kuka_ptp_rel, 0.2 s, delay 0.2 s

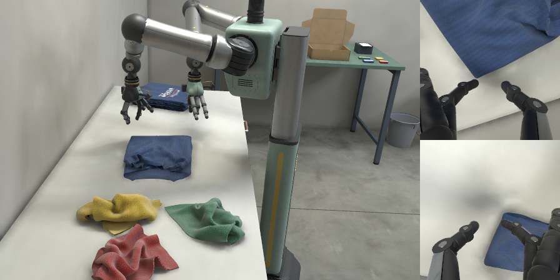R joints 104 18 -111 137 -69 -2 77, 314 -76 931, 0 0 -100, -63 78 0, 40, tips 0 -30 145, 23 103 129, 0 28 146, -23 99 132. L joints 108 23 -120 101 -65 11 61, 525 114 935, 0 1 -100, 27 96 1, 40, tips 0 30 145, 23 -103 129, 0 -29 146, -23 -103 129. Torso joints 756. Base. Camera -220 1693 1625, 22 -88 -41, -96 -27 5

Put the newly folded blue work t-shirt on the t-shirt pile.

R: PTP_REL {A1 -0.05, A2 1.03, A3 -0.31, A4 0.26, A5 0.21, A6 -0.28, A7 -0.83}
R: GRIP(39.2)
L: PTP_REL {A1 -0.12, A2 -0.85, A3 0.09, A4 -0.66, A5 -0.20, A6 0.25, A7 0.21}
SET_base({forward -0.4, left 1.3, turn_left 0.03})
